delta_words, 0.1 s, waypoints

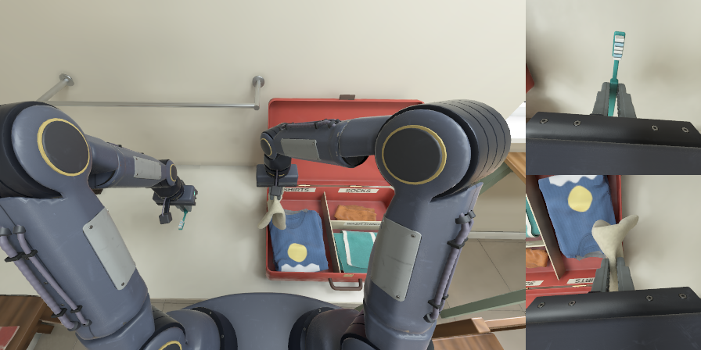R 39 560 386, 1 100 1, -100 1 0, 11. L -255 626 382, 0 98 17, -100 0 1, 11. Base. Head 0 50. Camera 821, 0 77 64, 100 0 0

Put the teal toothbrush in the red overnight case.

R right 0 tipaway 0 close 4 L right 0 tipaway 0 close 11 B481396499 E499500
